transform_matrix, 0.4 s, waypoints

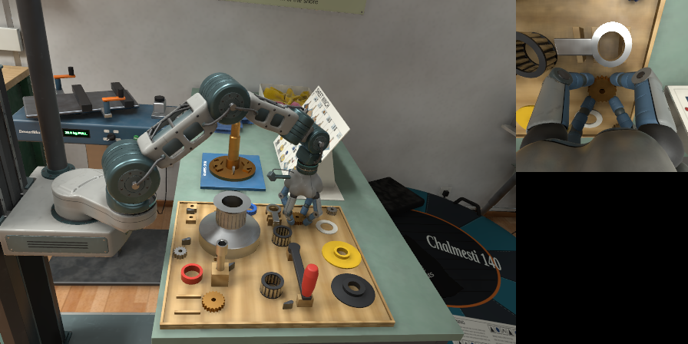R 647 73 867, 0 0 -100, 70 71 0, 45, tips 0 -31 157, 32 0 158, 0 32 157, -32 0 158. Base. Camera 374 -851 1550, 13 86 -50, 99 -9 10
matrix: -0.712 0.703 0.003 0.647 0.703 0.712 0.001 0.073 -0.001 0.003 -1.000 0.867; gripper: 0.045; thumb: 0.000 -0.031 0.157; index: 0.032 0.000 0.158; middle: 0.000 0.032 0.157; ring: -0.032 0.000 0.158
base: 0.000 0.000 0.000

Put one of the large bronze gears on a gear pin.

matrix: -0.712 0.703 0.002 0.646 0.703 0.712 0.002 0.076 0.000 0.003 -1.000 0.884; gripper: 0.029; thumb: 0.000 -0.019 0.153; index: 0.012 0.000 0.149; middle: 0.000 0.013 0.150; ring: -0.013 0.000 0.150
